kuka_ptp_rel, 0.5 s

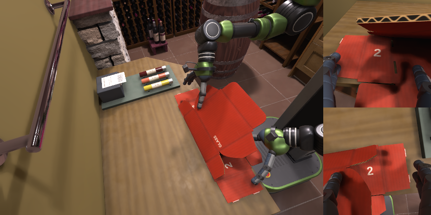R joints 3 1 99 43 -82 83, 546 -166 890, 34 2 -94, -5 -100 -4, 126, tips 0 -75 145, 12 74 147, -12 74 147. L joints -7 -20 95 67 -35 29, 495 135 839, 85 5 -52, 2 -100 -6, 126, tips 0 76 145, 12 -74 147, -12 -75 147. Torso joints 710. Base. Camera 750 266 1410, -8 -61 -78, -95 28 -12

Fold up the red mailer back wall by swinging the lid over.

R: PTP_REL {A1 3.22, A2 6.87, A3 5.32, A4 1.16, A5 -8.03, A6 5.64}
L: GRIP(118.4)
L: SET_thumb({thumb_x 0.0, thumb_y -1.0, thumb_z 0.3})
L: SET_middle({middle_x 0.0, middle_y 1.1, middle_z 0.8})
